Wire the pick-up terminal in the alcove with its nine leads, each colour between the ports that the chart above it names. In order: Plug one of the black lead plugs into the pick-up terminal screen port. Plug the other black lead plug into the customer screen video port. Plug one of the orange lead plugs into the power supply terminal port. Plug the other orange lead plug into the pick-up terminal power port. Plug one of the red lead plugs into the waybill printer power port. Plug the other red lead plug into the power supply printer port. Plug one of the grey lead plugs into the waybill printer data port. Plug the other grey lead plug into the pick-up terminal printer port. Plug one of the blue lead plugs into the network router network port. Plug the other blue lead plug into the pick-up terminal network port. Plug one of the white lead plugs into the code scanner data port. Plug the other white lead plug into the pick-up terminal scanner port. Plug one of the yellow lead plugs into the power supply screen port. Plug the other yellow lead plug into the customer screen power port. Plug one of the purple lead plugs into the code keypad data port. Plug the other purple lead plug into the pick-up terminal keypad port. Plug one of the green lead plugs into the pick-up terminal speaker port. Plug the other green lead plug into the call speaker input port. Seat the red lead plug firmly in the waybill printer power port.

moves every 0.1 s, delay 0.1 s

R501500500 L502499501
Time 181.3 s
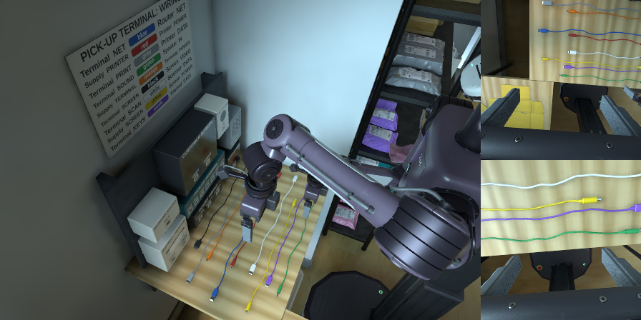C546 R565746429500600500543500590110e650724439 L511674365500600500543500590110e561596309

R505504497501498500500
R512510491503494499500
R519516486505490499500 L502499500
R525521483506487498500
R531525481506486497500
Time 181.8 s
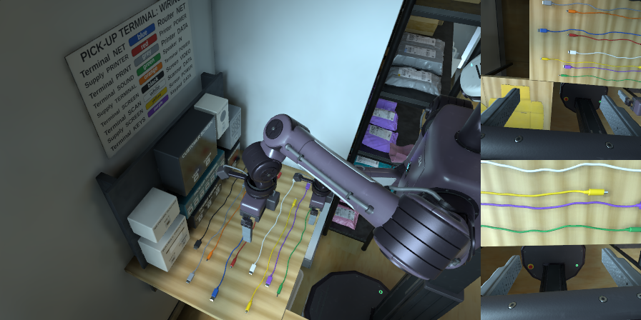C546 R573753423502600507530492595110e655724444 L511674365500600500543500590110e561596309

R535527481506486497500
R535524484505487497500
R532520487503489497500
R522513491501493497500
R510505497
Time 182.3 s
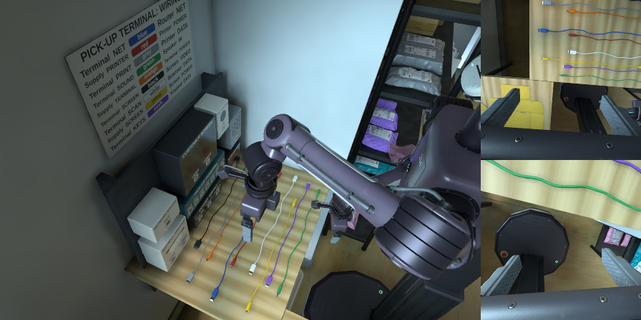C546 R589765415505599516508483598110e664722452 L511674365500600500543500590110e561596309

hold
hold
hold
hold
hold
R502499500
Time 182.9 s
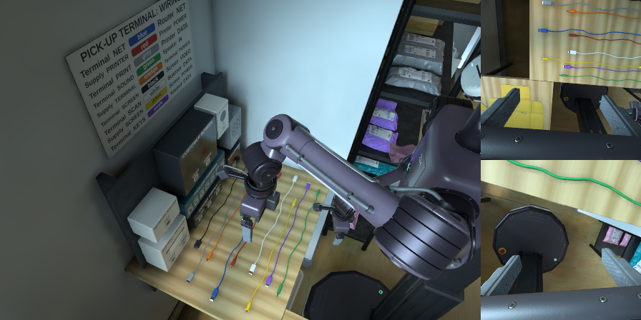C546 R589765415505599516508484598110e664722452 L511674365500600500543500590110e561596309

hold
hold
hold
R502497501 L502496501
R502490501e500491499 L502489501e499491502
R501481500e499482499 L502481500e499482502
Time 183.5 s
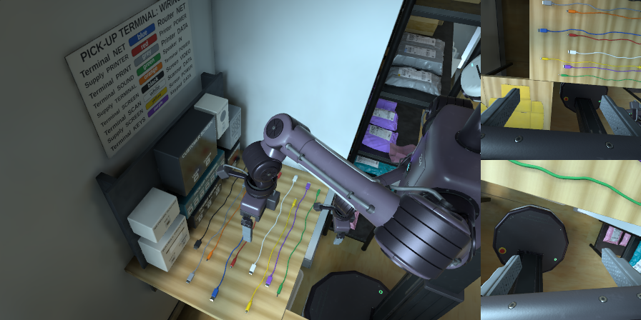C546 R590763415505599516508484598110e665721452 L511672365500600500543500590110e562594309

R501476500e499478499 L502477500e499478502
R501477500e499479499 L502476500e499478502
R501480500e499479499 L502478501e499479502
R501485500e500481500 L502485501e497483501
Re500490500
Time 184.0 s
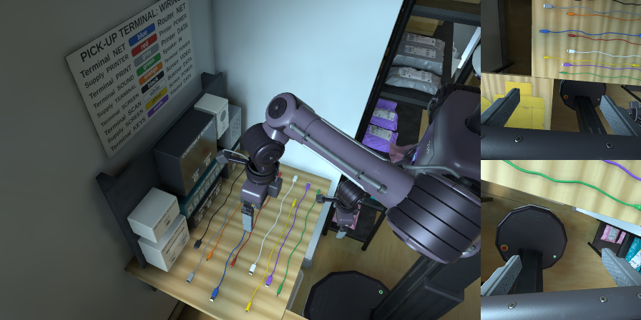C546 R590752415505599516508484598110e664709452 L511661365500600500543500590110e561583309

R501499501
hold
hold
hold
B500500499
B500498492
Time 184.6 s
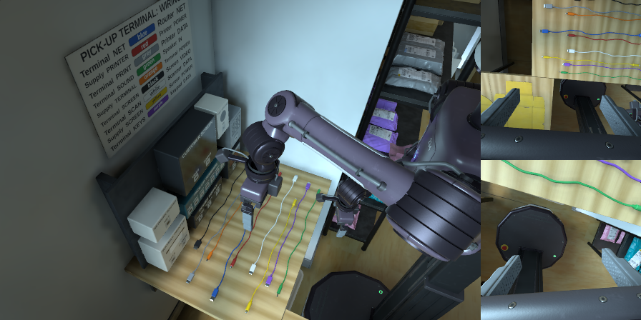C546 R589752415505599516508484598110e664709452 L511661365500600500543500590110e561582309

B501495480
B501493466
B502490454
B502487443
B502485435
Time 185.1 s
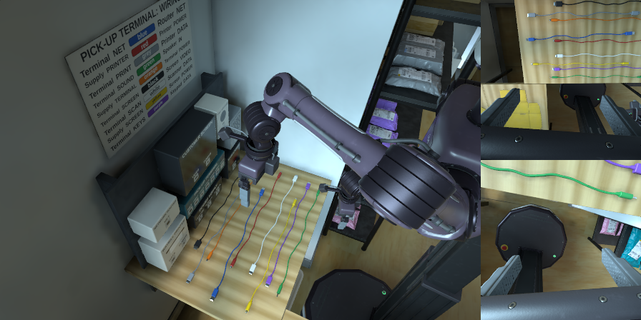C546 R596752427508599515522484596110e676709453 L511661389500600500556500583110e553582327

B502485430
B502484428
B502484427
B501485429
B501486434
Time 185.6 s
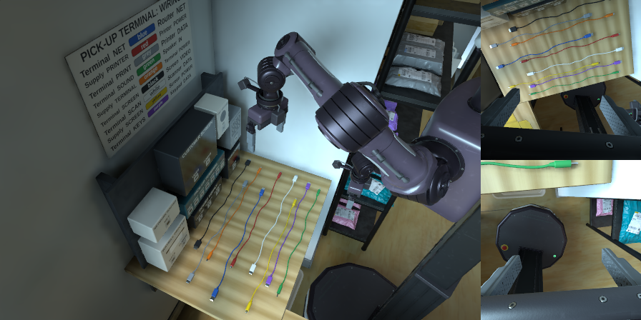C546 R614752447511599512548484586110e698709450 L522661434500600500576500565110e545582362

B502487442
B502489452
L500499499 B501492462
B501495475
B501498489
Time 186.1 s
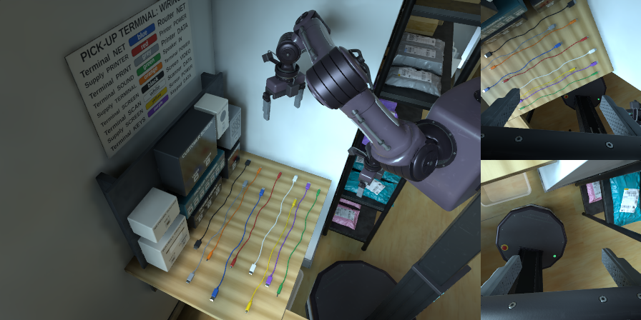C546 R628752457513599510562484577110e710709446 L535661460500600500586500551110e545582385

hold
hold
hold
hold
hold
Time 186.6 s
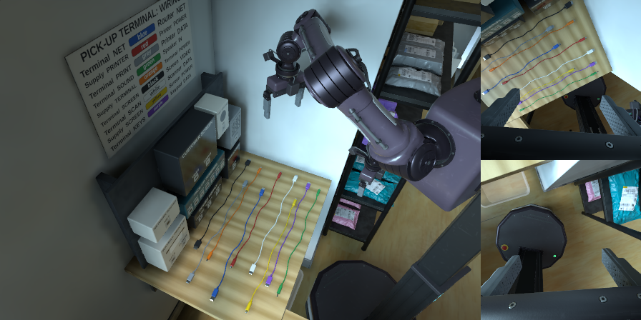C546 R627752457513599510562484577110e710709446 L534661460500600500586500551110e545582385

hold
hold
hold
hold
hold
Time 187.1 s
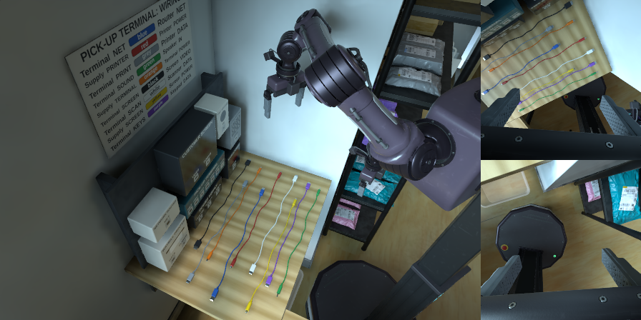C546 R628752457513599510562484577110e710709446 L534661460500600500586500550110e545582385

L500501500501500500500
L497504500502501500500
L494508499502501500500
L491511499503501500500e489512494
L489514498505501501500e486517491
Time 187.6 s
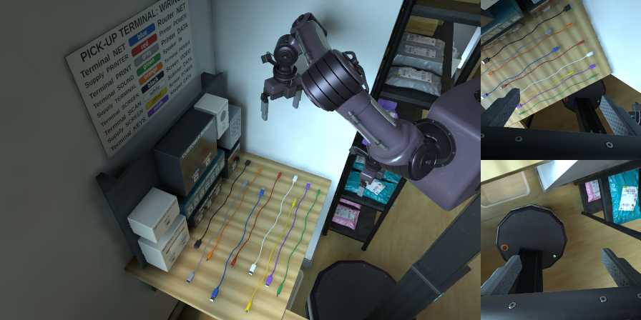C546 R628752457513599510562484577110e710709446 L531664460501600504587498549110e542586383

L488517498506501501500e485519488
L486520498506501501500e485521487
L485522498507500501500e485525485
L485525497508500501500e485529482
L484527497509499502500e486531480
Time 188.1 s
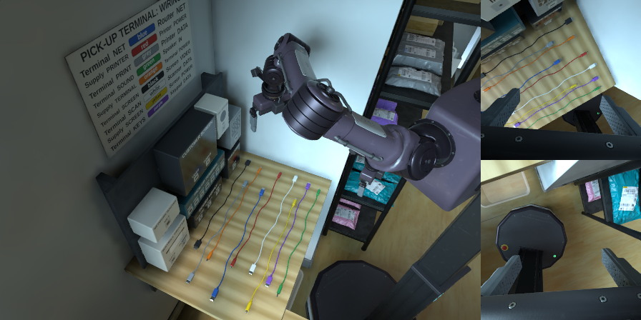C546 R628752457513599510562484577110e710709445 L522677459499599516588493548110e534599374

L484530496509498502500e487534478
L484531494509497502500e489539477
L485532492509496503500e493540475
L486533491509495504500e497540472
L487533489509493504500e501541472
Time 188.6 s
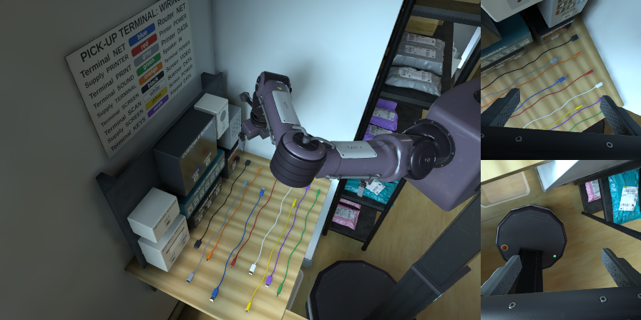C546 R628752457513599510562484577110e710709445 L513695456493594533585488552110e529620360

L489534487508492504500e504543473
L490533485507490504500e509543473
L492533481506489504500e513543473
L493532479505488505500
L494530476504487505500
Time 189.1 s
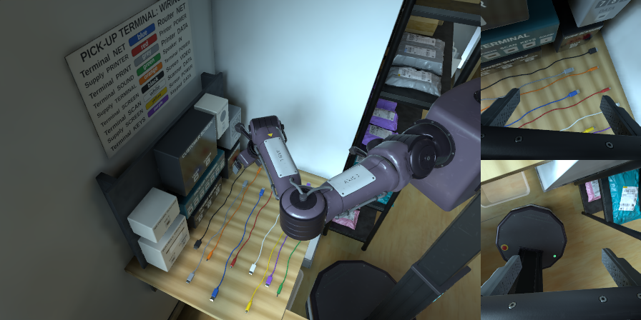C546 R628752457513599510562484577110e710709445 L506714446479588542574487566110e535644345

L496528474502486504500
L498527472501484504500e526533480
L500525470500484504500e529533481
L502522469499484503500e529529484
L503521469498485503500e529525486
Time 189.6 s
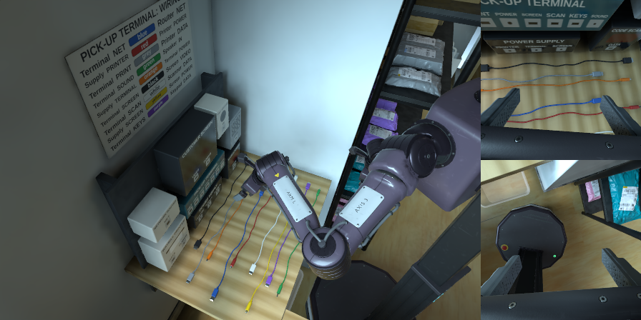C546 R628752457513599510562484577110e710709445 L505729431461586534553491585110e550663334

L505519471498486502500e528521489
L507517471497486501500e527519491
L508514473496487501500e524517493
L508512476497489501500e522513495
L508510480497491501500e520511495
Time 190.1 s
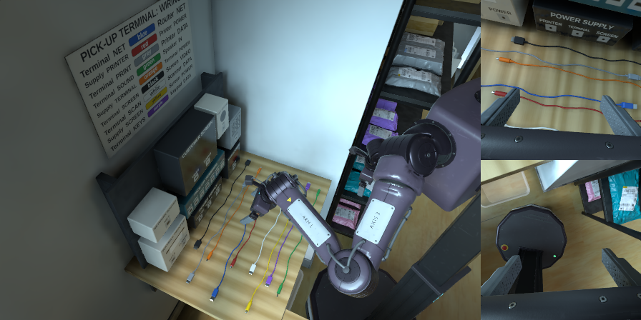C546 R628752457513599510562484577110e710709445 L508738415453586518530496595110e565673329

L508507483497493500500e516509497
L507505487498495500500e512506498
L505503491498496500500e507505499
L503502495e504503500
Le501501499
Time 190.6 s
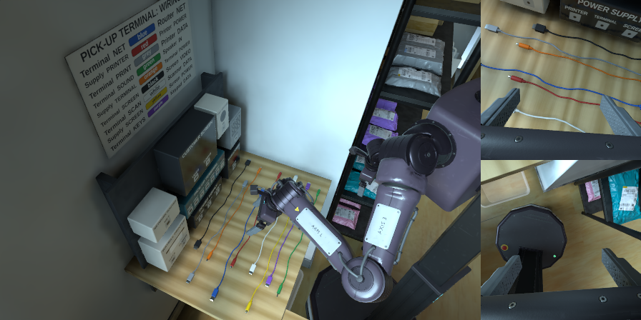C546 R628752457513599510562484577110e710708445 L510741409451587510521500598110e571676328

hold
hold
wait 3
L503498499
hold
hold
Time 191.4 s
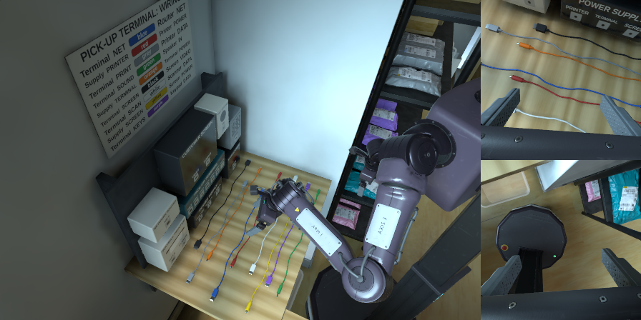C546 R628752457513599510562484577110e710709445 L511741409452587510521500598110e572676327

hold
L500501499501497501460
L498504497501494501460
L496508493500490501460
L494510490500486502460
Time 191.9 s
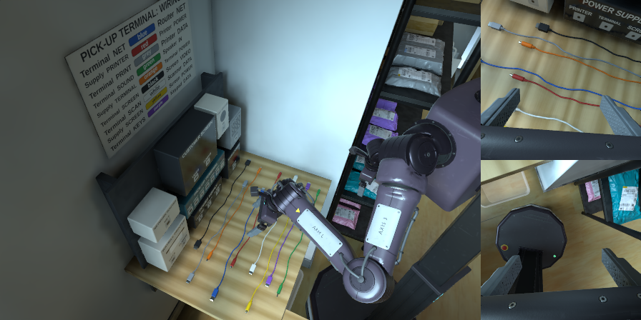C546 R628752457513599510562484577110e710709445 L510743408450586508515500599100e572677328

L494512489500484503460
L493513489500484503460
L493513490500484503460
L493512489500483502461
L493511489500483501500
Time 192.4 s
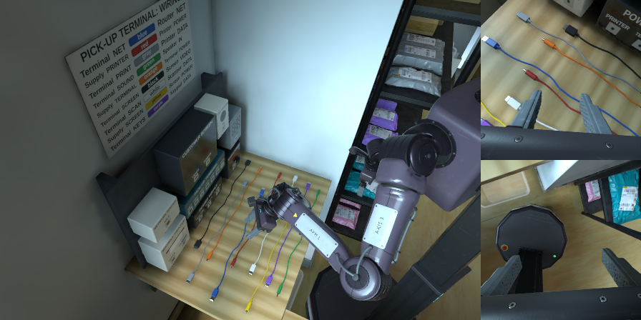C546 R628752457513599510562484577110e710709445 L505750402446584492484500599037e572681331

L494511489500483501500
L494510489500483501500
L494510490500483501500
L495511490500484501500
L495510489500484500500
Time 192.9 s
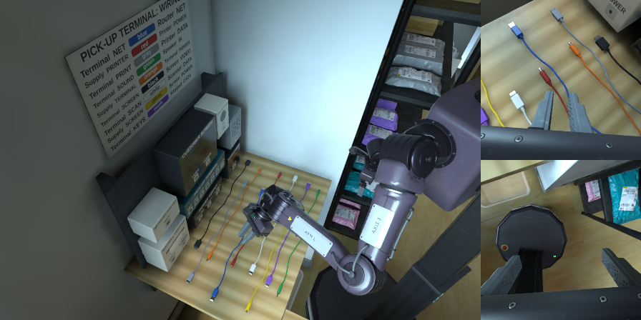C546 R628752457513599510562484577110e710709445 L501757397451583474453500588020e573689338

L494509489500483500500
L494509489499483501500
L495510489499483501500
L495509489500483501500
L495509489500484501500
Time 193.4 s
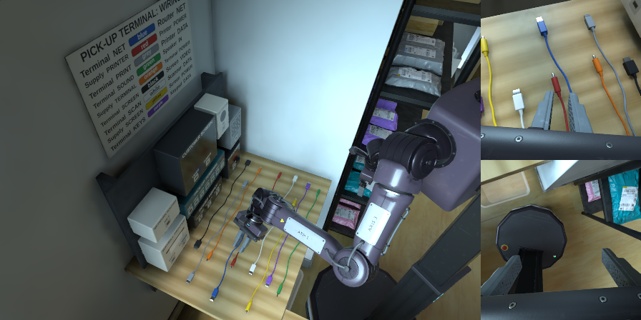C546 R628752457513599510562484577110e710709445 L497763391462583459427500568020e573695347

L495508489499484501500
L495507491499486500500
L496505493499489500500
L498503495500492501500
L500501496500495501500
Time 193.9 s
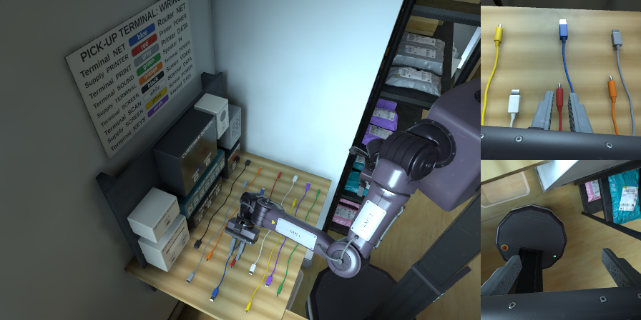C546 R628752457513599510562484577110e710709445 L494767386473582450412500547020e571698353

hold
hold
L501499500
hold
L501500500
L501505500
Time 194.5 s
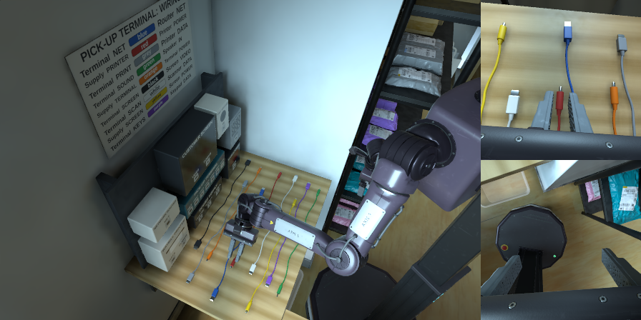C546 R628752457513599510562484577110e710709445 L494768385474582449410500545020e571698354

L501511499
L501512499
L501509500
L501506500
L501505500
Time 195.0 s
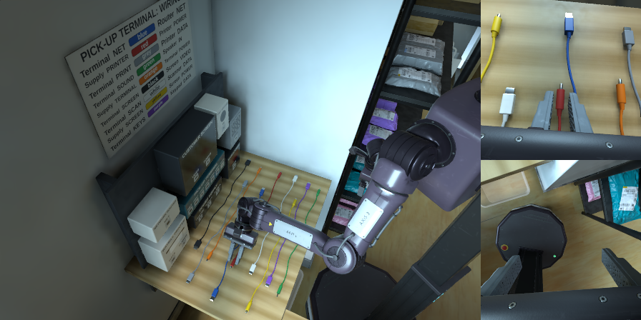C546 R628752457513599510562484577110e710709445 L494774385474582449410500545020e569698355

hold
hold
hold
hold
L501499499500500500480
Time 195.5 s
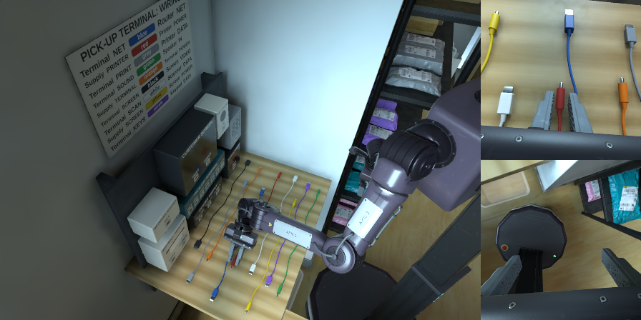C546 R628752457513599510562484577110e710709445 L494775385474582449410500545020e569698355

hold
hold
hold
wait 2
L501498500
L502492499
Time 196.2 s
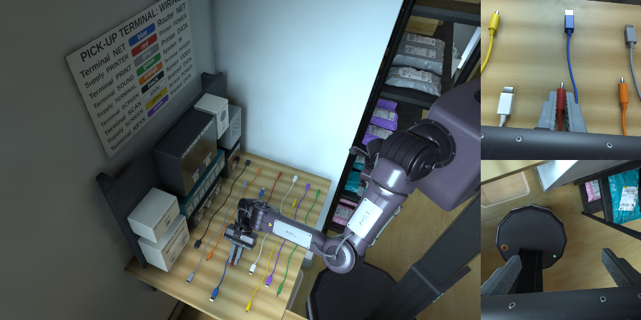C546 R628752457513599510562484577110e710709445 L494775385474582449410500545011e569698355

L502485496
L506485481500497500500
L509489466500495500500
L511493456500494500500
L511497455500494500500
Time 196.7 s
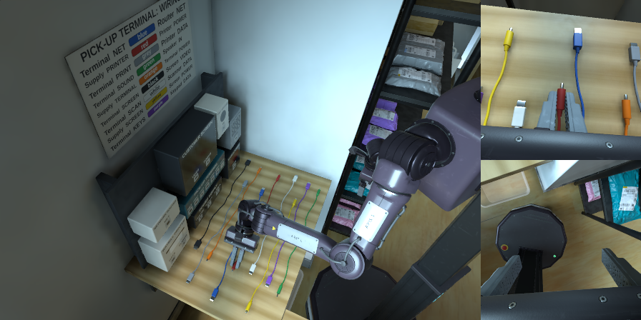C546 R628752457513599510562484577110e710709445 L496769375477582448408500540011e577697348

L509506465500495500500
L506513477500497500500e500496493
L503513489e494496497
L501510497e496499500
L501505500
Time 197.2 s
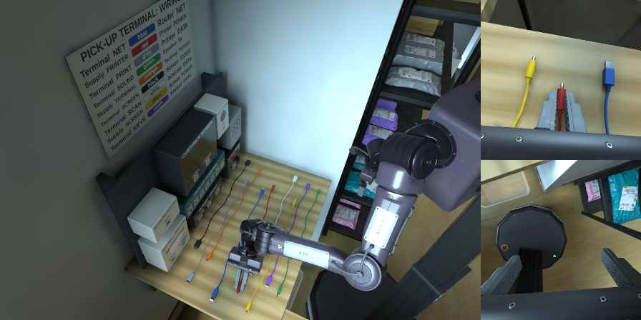C546 R628752457513599510562484577110e710709445 L499774361481582446406500534011e579695344

hold
hold
hold
L501499500500500500522
hold
hold
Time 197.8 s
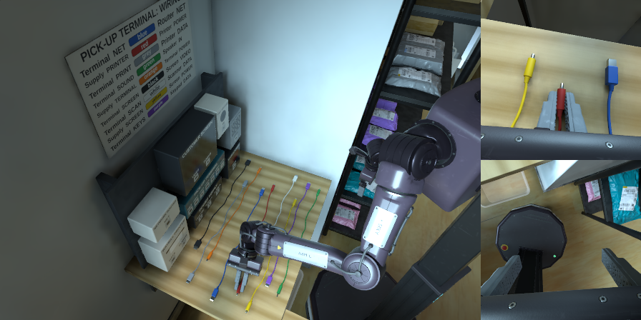C546 R628752457513599510562484577110e710709445 L499774361480582447406500534011e579696344

hold
hold
hold
hold
L501494499
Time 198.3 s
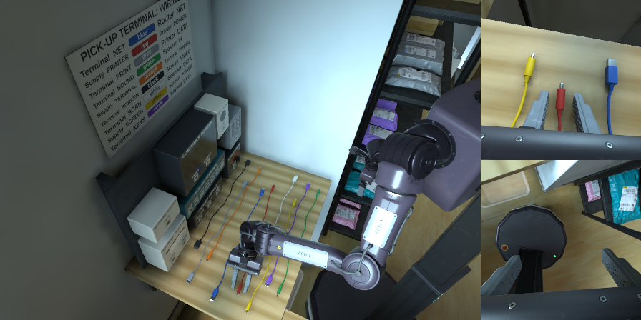C546 R628752457513599510562484577110e710709445 L499774361480582447406500534033e579696344

L501488500
L497482507500503500500
L490478514501507500500
L481480524502512500500
L475484532502516499500
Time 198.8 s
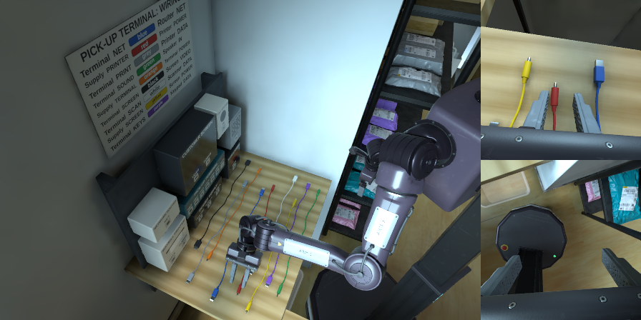C546 R628752457513599510562484577110e710709445 L496766365477583449409500541033e579696345

L471488537501517499500
L469492538500517500500
L469493538500518501500
L470494538500518501500
L471501538500517501500
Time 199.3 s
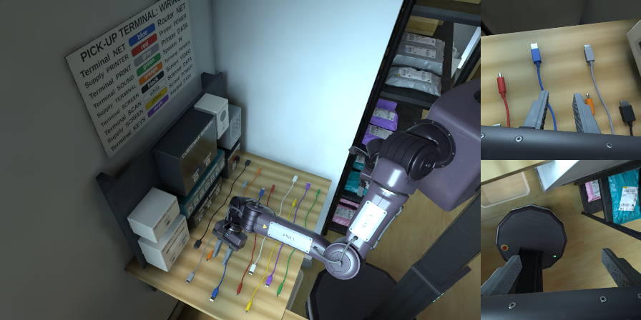C546 R628752457513599510562484577110e710709445 L479762386462583460428500569033e564694353

L473509537500516501500e468487519
L477512533499515501500
L481511527499512502500
L488507518500508501500
L495503510501505501500
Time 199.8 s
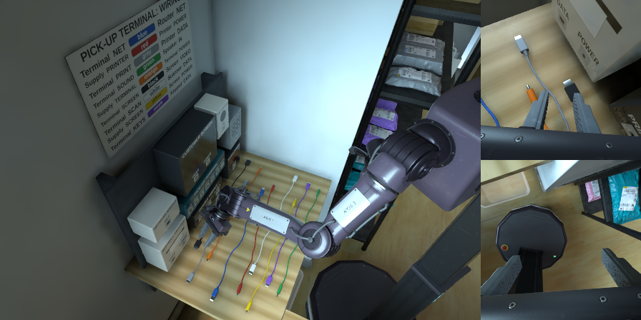C546 R628752457513599510562484577110e710708445 L465767404451582470448501586033e551689362

L499501505501503501500
hold
hold
hold
L499504497500500500509
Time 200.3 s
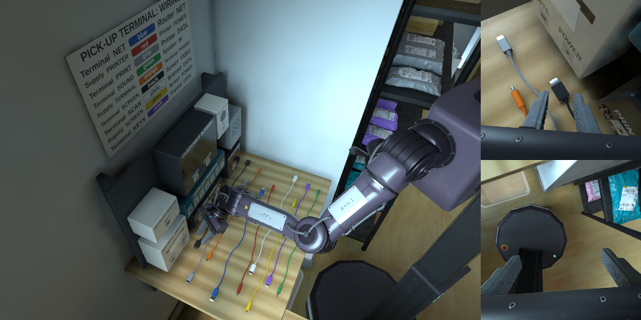C546 R628752457513599510562484577110e710708445 L464768406450582472452500587033e551688363

L496509495
L494510495
L494509496
L496508497
L498505497
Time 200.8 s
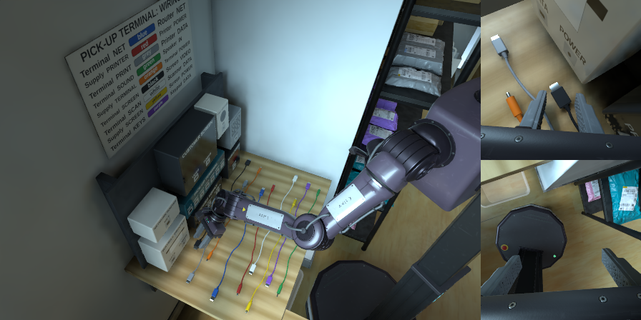C546 R628752457513599510562484577110e710708445 L460773404450582472451500587042e549688366

L504502496
L509499496
L513499494
L515499492
L516499492
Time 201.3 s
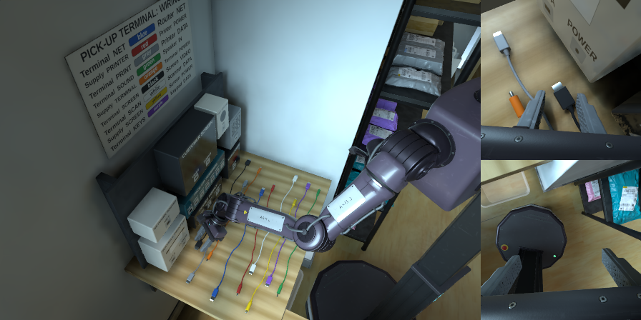C546 R628752457513599510562484577110e710708445 L464774402450582472452500588042e551689362

L515498493
L509493495
L503489498500499500500
L499488500500492500500
L498490502500485500500
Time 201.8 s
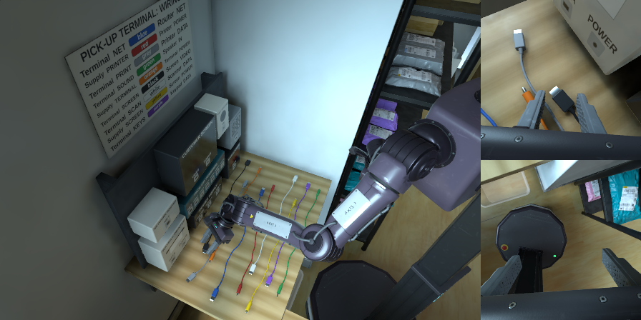C546 R628752457513599510562484577110e710709445 L468771399450582471450500586042e554689358

L497491503500482500500
L498492502500483500500
L500494501500490500500
L501496499500497500500
L502498499
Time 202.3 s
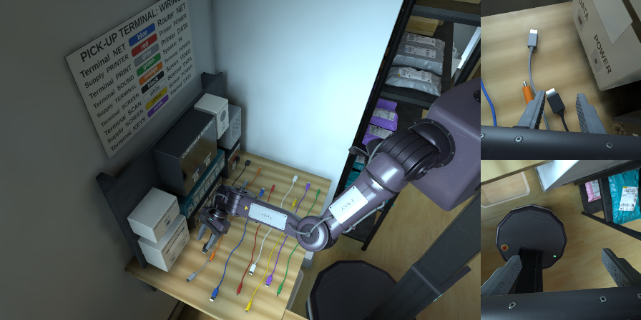C546 R628752457513599510562484577110e710708446 L466768400459582460429500571042e553692367

hold
hold
L501499500
L501499500500498500490
L502500499500494500500
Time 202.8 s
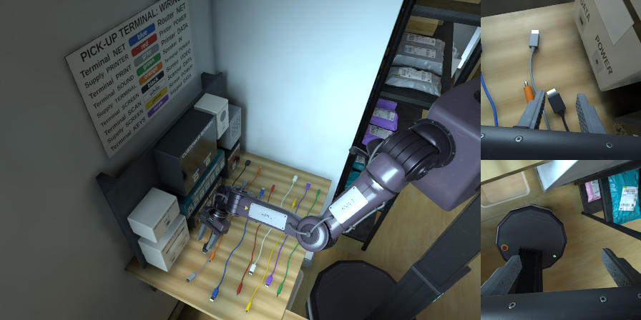C546 R628752457513599510562484577110e710708445 L466768400460582459429500570042e553692367

L504501499500489500500
L505502499500485500500
L504503500500483501500
L504507500500484500500
L503509499500489500500
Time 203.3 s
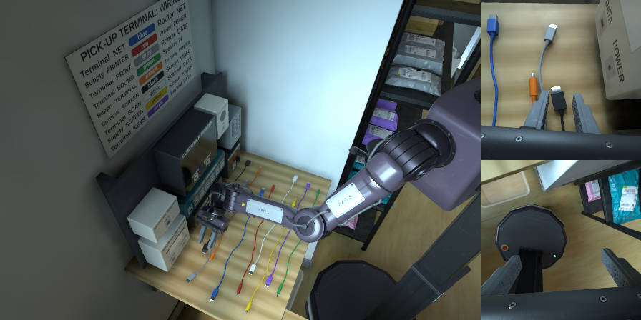C546 R628752457513599510562484577110e710709445 L468771400472582450412500548032e551693377

L502508499
L502506499
L502504500
L502502500
L502501500
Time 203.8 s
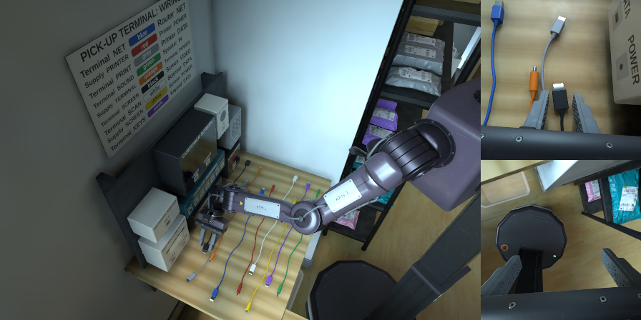C546 R628752457513599510562484577110e710708446 L468774400474582449411500545032e550692380

hold
hold
L502501500500500500468
hold
hold
hold
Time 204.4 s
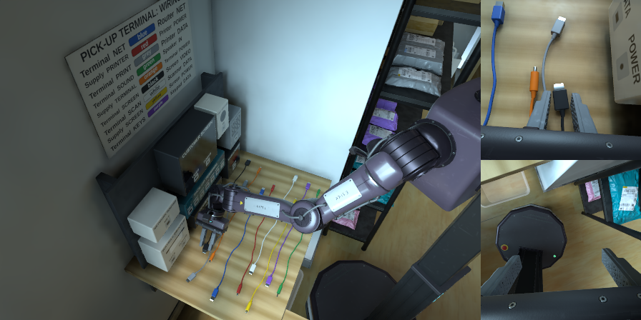C546 R628752457513599510562484577110e710709445 L468774400474582448411500545019e550692381

hold
hold
L502497500501501501500
L506491500501504501500
L512483500501508500500
L520475500500512500500
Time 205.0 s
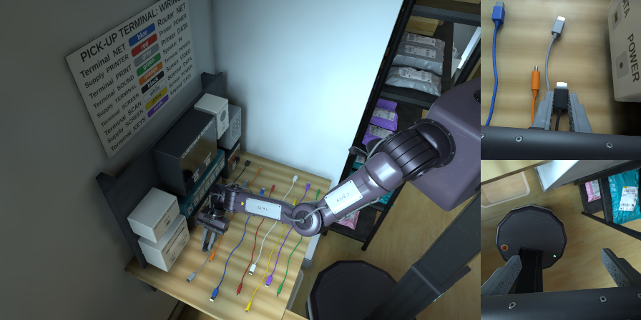C546 R627752457513599510562484577110e710709445 L470772400472582450413499549019e553694374

L525474500499515500500
L526480500499517500500
L526487501500518500500e514497468
L526492501500518500500
L525494501500517500500
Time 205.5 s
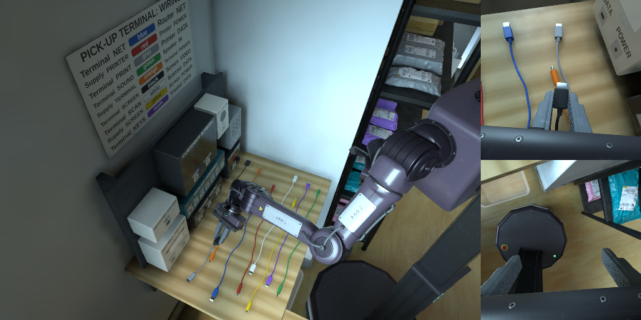C546 R628752457513599510562484577110e710709445 L483761401457582461432499573019e563694354

L526495501500517500500
L526495502500517500500
L527496502500518500500
L527496502500518500500
L527496502500517500500
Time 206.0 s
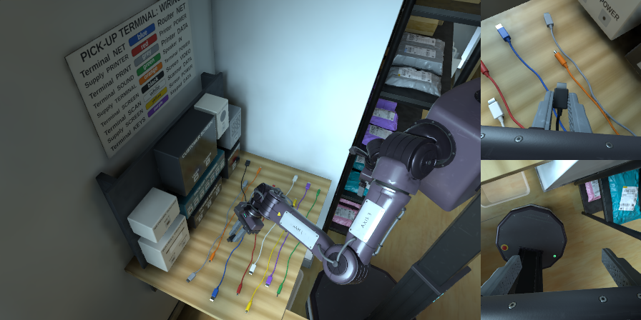C546 R628752457513599510562484577110e710709445 L497759402447582478460499592019e566684338

L526496502500517500500
L527497502499517500500e482464483
L528497502499518500500e477460488
L528496502500518500500e474457493
L528496502500517500500e471456500
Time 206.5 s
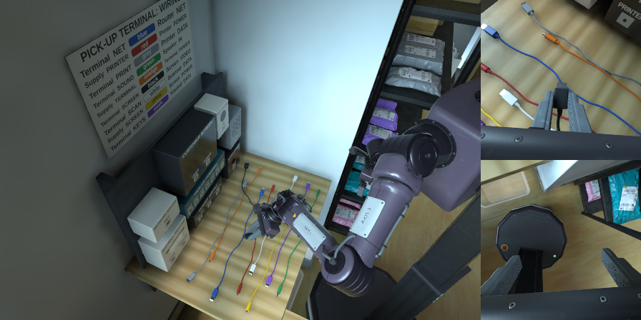C546 R628752457513599510562484577110e710709445 L511758403442581496493500600019e555663330

L528496502500517500500e470458508
L529497503500517499500e471462514
L530498503500518499500e481475512
L528499509499516497500e500496499
L527504519498512494500e512517492
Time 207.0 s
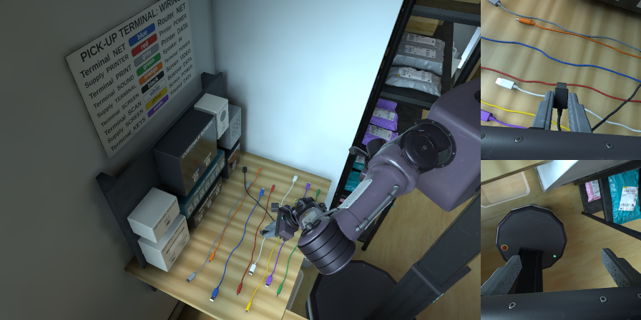C546 R628752457513599510562484577110e710709445 L527757405446583515526500597019e545648334

L515505530498507492500e518534494
L493501538498502493500e523549499
L476493539499501495500e520549507
L468485535500503499500
L464480529501505503500
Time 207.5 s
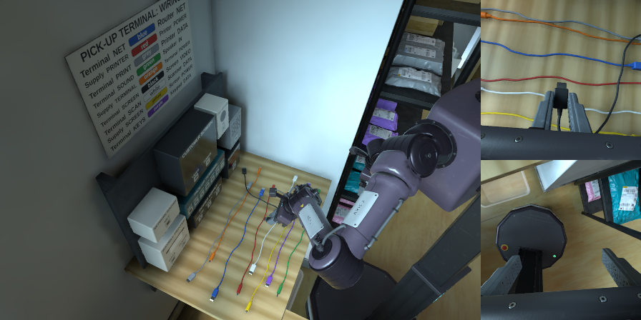C546 R628752457513599510562484577110e710708445 L525756423456588517535499594019e553669335

L462477526502506505500
L461475521502506505500e487500514
L458475516502505505500e486496512
L456476511502503504500e488496511
L455478507502501503500e489496511
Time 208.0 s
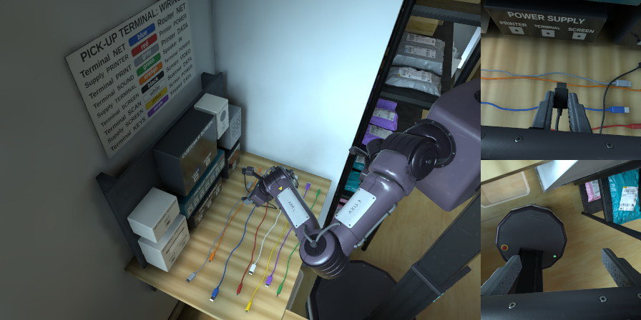C546 R628752457513599510562484577110e710709445 L502744435451584524545500589019e547670342

L458481504501500502500e490497511
L465485503501499502500e491498512
L474490502
L484494501
L492495500
